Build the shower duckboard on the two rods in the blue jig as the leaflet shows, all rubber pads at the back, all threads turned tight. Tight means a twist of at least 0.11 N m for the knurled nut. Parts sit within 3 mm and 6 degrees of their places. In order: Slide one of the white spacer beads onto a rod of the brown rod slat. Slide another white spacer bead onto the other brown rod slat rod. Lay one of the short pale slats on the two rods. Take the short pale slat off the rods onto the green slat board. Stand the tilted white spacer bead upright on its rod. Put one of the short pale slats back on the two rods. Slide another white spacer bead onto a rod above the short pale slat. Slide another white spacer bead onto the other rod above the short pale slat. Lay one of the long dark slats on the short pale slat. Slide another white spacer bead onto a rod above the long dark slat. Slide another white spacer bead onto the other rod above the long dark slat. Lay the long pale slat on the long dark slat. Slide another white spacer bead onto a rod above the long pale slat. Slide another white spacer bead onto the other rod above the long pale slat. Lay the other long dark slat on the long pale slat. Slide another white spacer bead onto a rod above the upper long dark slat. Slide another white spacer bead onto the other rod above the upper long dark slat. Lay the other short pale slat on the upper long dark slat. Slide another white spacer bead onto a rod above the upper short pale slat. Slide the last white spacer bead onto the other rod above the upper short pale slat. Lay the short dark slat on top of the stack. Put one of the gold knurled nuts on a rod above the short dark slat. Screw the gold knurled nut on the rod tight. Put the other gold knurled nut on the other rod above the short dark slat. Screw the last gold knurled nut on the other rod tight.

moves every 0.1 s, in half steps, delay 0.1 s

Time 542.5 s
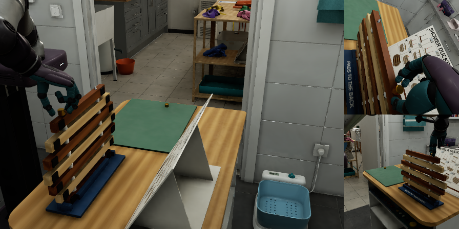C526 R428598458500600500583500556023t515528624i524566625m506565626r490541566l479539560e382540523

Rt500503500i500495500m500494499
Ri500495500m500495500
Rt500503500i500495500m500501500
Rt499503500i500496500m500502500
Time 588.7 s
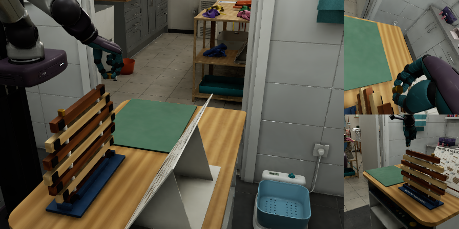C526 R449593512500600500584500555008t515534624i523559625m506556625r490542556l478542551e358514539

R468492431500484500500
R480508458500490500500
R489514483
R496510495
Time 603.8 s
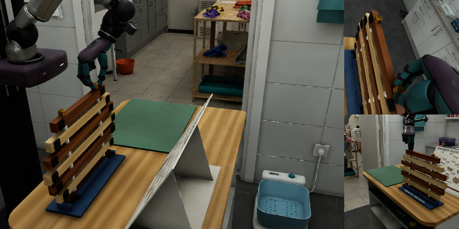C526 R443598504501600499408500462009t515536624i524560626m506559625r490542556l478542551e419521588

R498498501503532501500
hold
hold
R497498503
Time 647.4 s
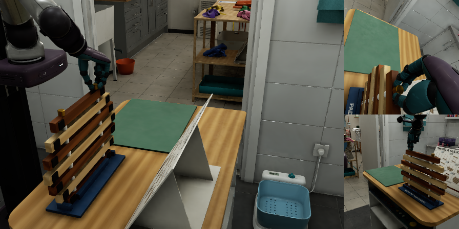C526 R442599503500600500567500575008t515534624i524557625m507557625r491541558l479540552e372515541

R499498503500516500500r499501499l500501499
R497498503500532500500
R497498503500544500500
R496498501500550500500r500501499l500501499
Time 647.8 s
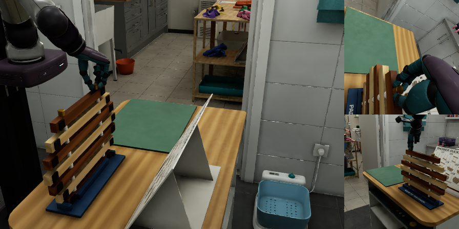C526 R442599504500600500578500563008t513534624i524556625m507557625r490542557l478541552e370512544

R496498501500552500500
R496498501498548501500
R497498503498534501500t506520493
R499498503
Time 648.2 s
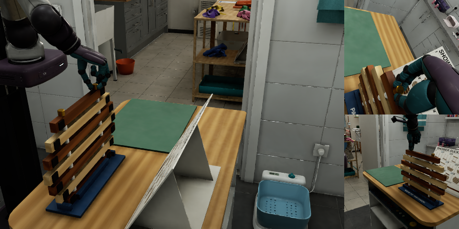C526 R442599504500600500593500537007t513534624i524556625m507557625r490542556l478542551e368507550

hold
hold
hold
R497498503500516500500
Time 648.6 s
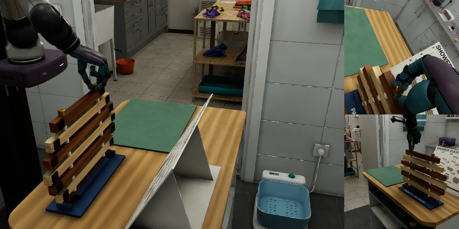C526 R442599504500600500593500536008t513534624i524556625m507557625r490542556l478542551e368507551

R497498503500534500500t507521492
R497498503500550500500
R497498503500554500500
R499498503500540500500
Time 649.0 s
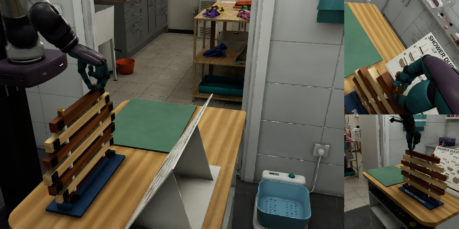C526 R442599504500600501599500511008t514534624i525556625m507557625r490542556l478542551e367504557

hold
hold
hold
hold
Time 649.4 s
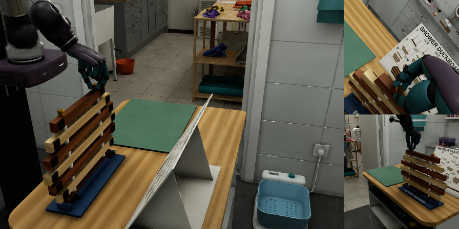C526 R442599503500600501600500502008t514534624i525556625m507557625r490542556l478542551e367503559

hold
R497498503500516500500
R498498505500534500500
R498498505498550501500
R500498504498554501500
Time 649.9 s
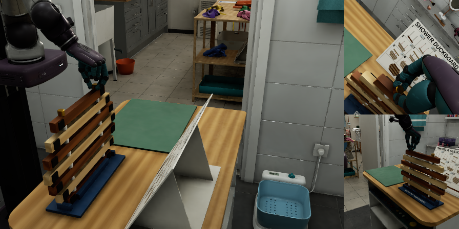C526 R442599504500600501599500485008t514534624i525556625m507557625r490542556l478542551e367501563

R500498504499540498500
hold
R499496503500506500500t507521492i497489495
hold
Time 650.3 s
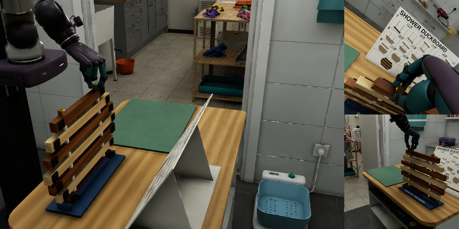C526 R442599504500600501595500468008t514534624i524556625m507557625r490542556l478542551e368499567

hold
hold
hold
R498498505500516500500
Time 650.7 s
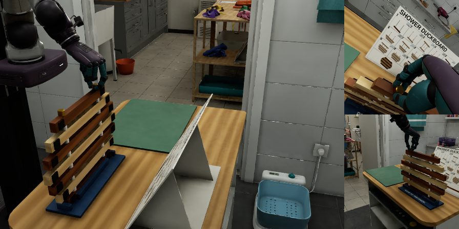C526 R442599503500600500595500468008t514534624i524556625m507557625r490542556l478542551e368499567

R498498505500534500500
R498498507500550500500
R500498506500554500500
R500498504500540500500
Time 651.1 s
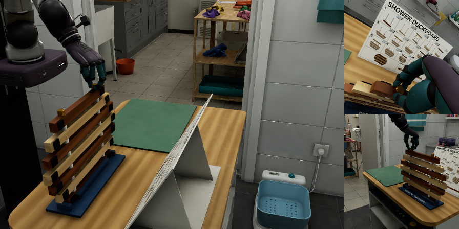C526 R442599504500600501583500445007t514534624i524556625m507557625r490542556l478542551e371498573

Rt509521492
hold
R500498504
hold
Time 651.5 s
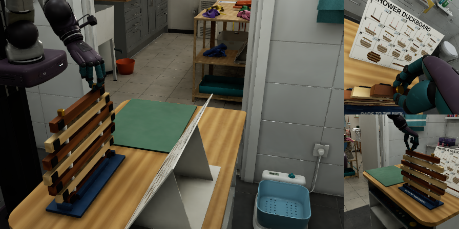C526 R442599504500600501578500438007t514534624i524556625m507558625r490542556l478542551e372498575

hold
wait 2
R500498504500516500500
R500498504500530500500
R500498504498540501500
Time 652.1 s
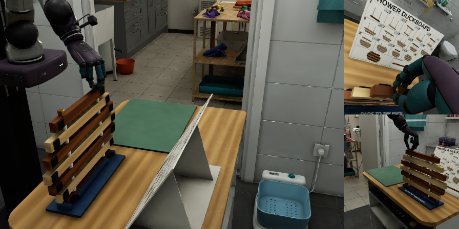C526 R442599504500600501573500431007t515534624i524556625m507558625r490542556l478542551e374497577

R500498504498540501500
R500498504500528500500
Rt509521492m498487494
hold
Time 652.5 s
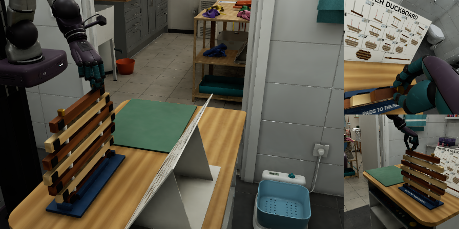C526 R442599504500600500559500420007t514535623i524556625m507559625r490542556l478542551e378498582

hold
R497498503500512500500
R496498501500524500500
R499498503500532500500
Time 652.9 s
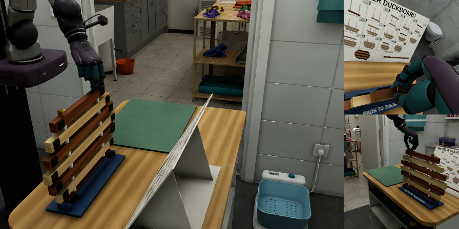C526 R442599504500600501556500417007t514535623i524556625m505558625r490542556l478542551e380498584

R499498503498534501500
R498498501498524501500
hold
hold
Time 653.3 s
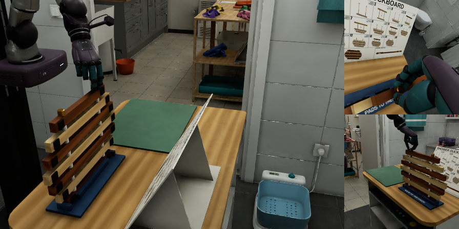C526 R442599504500600500541500409007t514535623i524555625m505559625r490542556l478542551e385499589

R498498501
hold
Rt508516494i497492497m500490495
Rt503505499i499497499m500496499
Rt500499500i500501500m500501500
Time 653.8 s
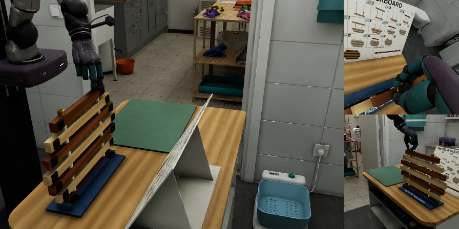C526 R442599504500600500541500409008t516534624i524555625m505559626r490542556l478542551e385499589

Rt498497500i501504500m500503500
Rt498495500i501506500m500505500
Rt499490500i501514500m501510499r500500503l500498504
Rt500492500i500514500r500499504l500499503
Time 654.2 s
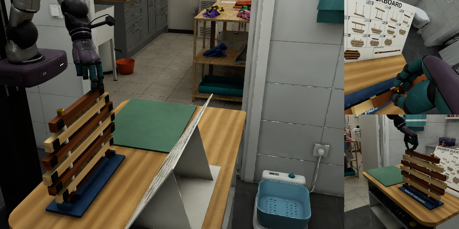C526 R442599504500600500541500409016t514530624i525560625m505563626r490542556l478542551e385499589

Ri499509501m501505500r500498507l501498506
Rt501499500i499502500r500499504l501500503
Ri499498500r500501504l500500503
R498496501r500500502l500500502
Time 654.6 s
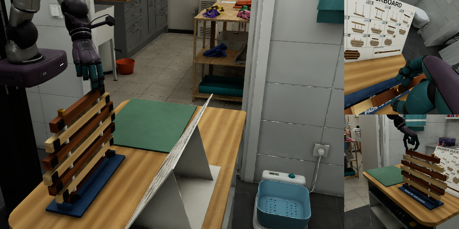C526 R442599504500600500541500409031t515524624i524571625m506570625r490541563l479540557e385499589

R496486501r500500502
R496470501
R488448502r500499501l500500501
R477430506t500493501i500507501m500507500r500499501
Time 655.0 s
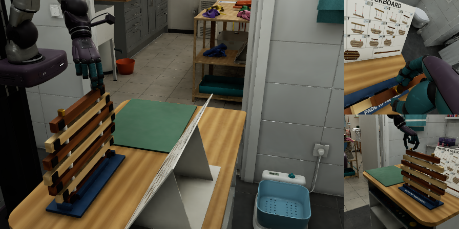C526 R442596504500600500541500409030t515524624i524569625m506570626r490541565l478540558e382498590

R448428515t500485501i500515501m500515500
R419436524t500486500r500500501l501499501
R396446530
R388452533
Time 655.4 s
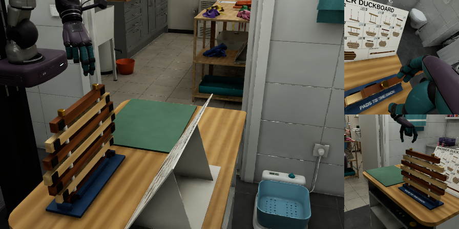C526 R429582508500600500541499409058t515510624i524583626m506584626r490540566l479539560e364494595

R392456532
R402462530
R425470522
R450480514
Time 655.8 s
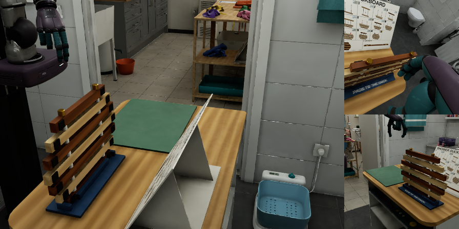C526 R413576513501600500541499409060t515509624i524584626m506585626r490540566l479539560e339495598

R475490507
R491496503
hold
hold
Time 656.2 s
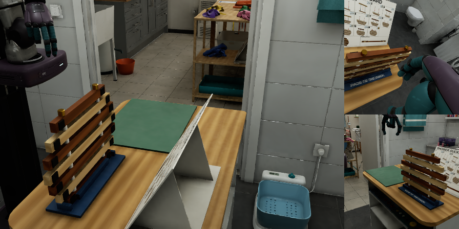C526 R408574514500600500541500409060t515509624i524584626m506585626r490540566l479539560e335496599

hold
hold
R499500498
R501502497
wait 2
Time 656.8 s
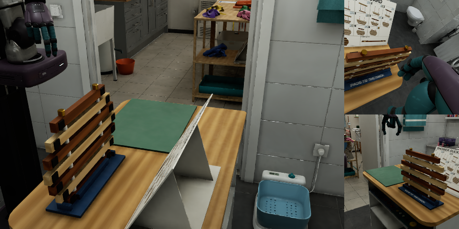C526 R408574514500600500541500409060t515509624i524584626m506585626r490540566l479539560e336496599

hold
hold
hold
hold
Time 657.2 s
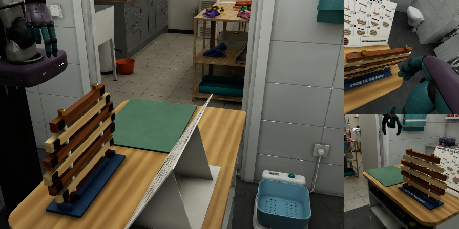C526 R408574514500600500541500409060t515509624i524584626m506585626r490540566l479539560e336496599

hold
hold
hold
hold
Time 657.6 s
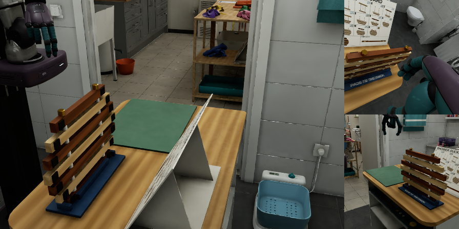C526 R408574514500600500541500409060t515509624i524584626m506585626r490540566l479539560e336496599

done
